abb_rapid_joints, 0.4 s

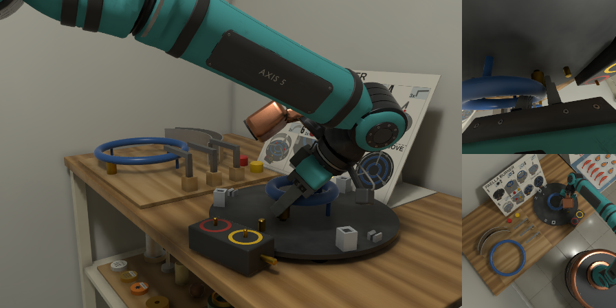R joints 1 17 98 31 91 -134, 714 100 48, -38 52 -77, -81 -59 0, 24. Camera 349 -535 327, 37 89 -25, 92 -39 0
MoveAbsJ [1.3,17.1,98.0,30.8,91.4,-134.0], vmax, fine, tool0;
g_MoveTo 24.0;

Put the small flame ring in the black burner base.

MoveAbsJ [1.3,17.4,98.5,31.2,90.7,-134.7], vmax, fine, tool0;
g_MoveTo 0.2;
